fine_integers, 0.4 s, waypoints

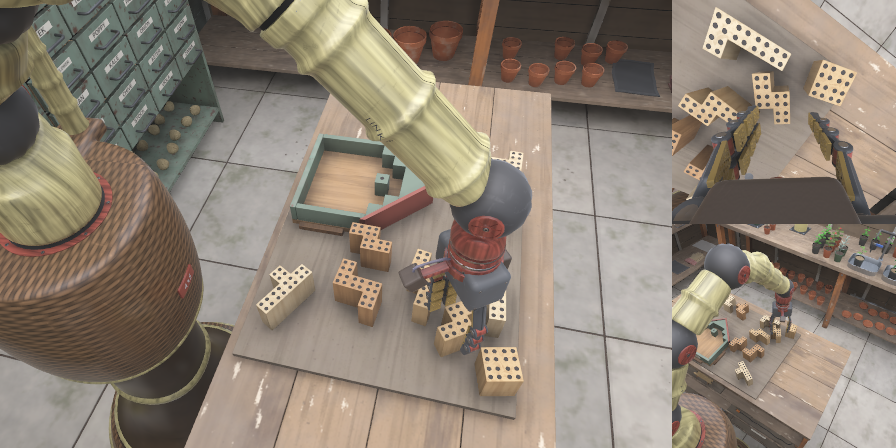R 683 -67 972, 0 1 -100, 49 -87 -1, 68. Base. Camera 605 -425 1646, -15 60 -78, 98 16 -6
68314,-6739,97201,-30322,-7979,-3,6836,0,0,0

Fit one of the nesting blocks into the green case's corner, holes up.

69851,-3784,97084,-30322,-7980,-22,6837,9,0,-1
